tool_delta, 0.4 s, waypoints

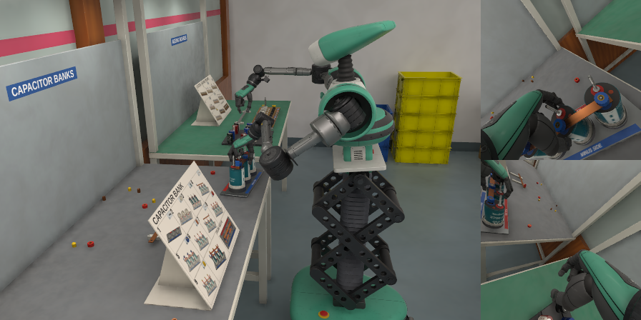R 4 561 2207, -1 100 0, -87 -1 -50, 16, tips 15 25 124, 15 69 125, 6 44 74, -10 40 66, -21 39 59. L -9 675 1761, 0 100 2, 97 0 -26, 55, tips 11 -13 124, 26 -84 125, 6 -83 125, -10 -43 56, -22 -42 51. Base. Camera 784, -1 36 93, 100 3 0

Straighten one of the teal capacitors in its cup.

R500500500500500500501t500500500i500500500m500500500r500500499l500500500 L500500500500500498486t511471494i496516498m500515496r500500500l500500500 B500500500
